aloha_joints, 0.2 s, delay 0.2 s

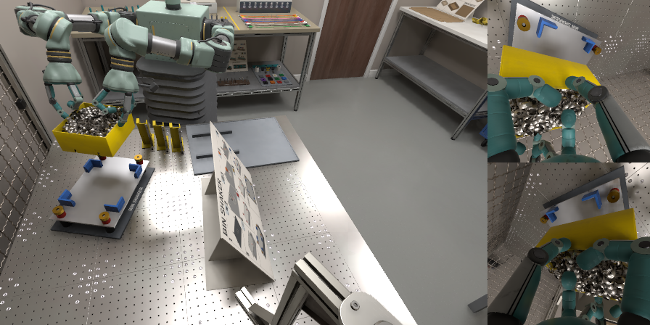R joints 105 32 -90 86 -126 97 83, 642 -154 272, 43 7 -90, -52 84 -18, 13, tips 0 -5 149, 17 10 108, -16 10 108. L joints 97 11 -76 75 -145 111 81, 646 9 272, 43 -8 -90, 53 83 18, 12, tips 0 3 148, 17 -9 108, -16 -10 108. Torso joints 326. Base. Camera 1280 431 767, -72 -4 -69, -12 99 6
[1.699, 0.187, -1.318, 1.310, -2.522, 1.943, 1.420, 0.08, 0.000, 0.003, 0.148, 0.017, -0.009, 0.108, -0.016, -0.010, 0.108, 1.839, 0.550, -1.567, 1.504, -2.193, 1.690, 1.440, 0.09, 0.000, -0.005, 0.149, 0.017, 0.010, 0.108, -0.016, 0.010, 0.108, 0.326, 0.000, 0.000, 0.000]

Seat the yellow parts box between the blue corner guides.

[1.702, 0.168, -1.308, 1.309, -2.515, 1.933, 1.421, 0.18, 0.000, -0.025, 0.128, 0.017, -0.009, 0.108, -0.017, -0.010, 0.108, 1.841, 0.539, -1.553, 1.512, -2.183, 1.680, 1.443, 0.18, 0.000, 0.024, 0.128, 0.016, 0.010, 0.108, -0.016, 0.010, 0.108, 0.327, 0.000, 0.000, -0.001]
